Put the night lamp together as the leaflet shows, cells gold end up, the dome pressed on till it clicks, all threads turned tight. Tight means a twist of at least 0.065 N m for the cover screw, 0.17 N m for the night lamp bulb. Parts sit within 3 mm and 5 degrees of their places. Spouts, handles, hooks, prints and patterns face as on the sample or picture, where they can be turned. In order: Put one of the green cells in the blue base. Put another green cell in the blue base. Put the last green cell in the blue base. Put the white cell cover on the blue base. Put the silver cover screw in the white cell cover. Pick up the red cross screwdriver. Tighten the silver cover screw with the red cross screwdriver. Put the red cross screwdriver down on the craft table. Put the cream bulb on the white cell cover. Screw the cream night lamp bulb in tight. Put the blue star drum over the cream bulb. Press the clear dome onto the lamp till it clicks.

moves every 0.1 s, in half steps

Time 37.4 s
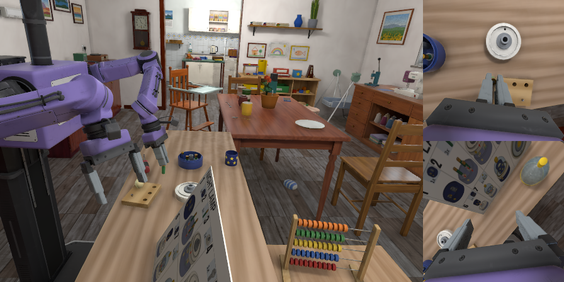C522 R455585376531594485436509424094e365549347 L463613471531595492478499402012e432531551

L548490628502456501500
L548490628502456501500
L546490627503456499500
L546490627503456499500
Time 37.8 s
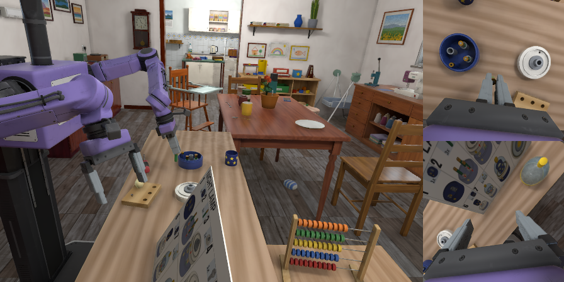C522 R455585376531594485436509424094e365549347 L471611494532595501506500400012e428529566

L546490627503456497500
L547492626501456496500
L544496621502458494500
L540508607502464494500
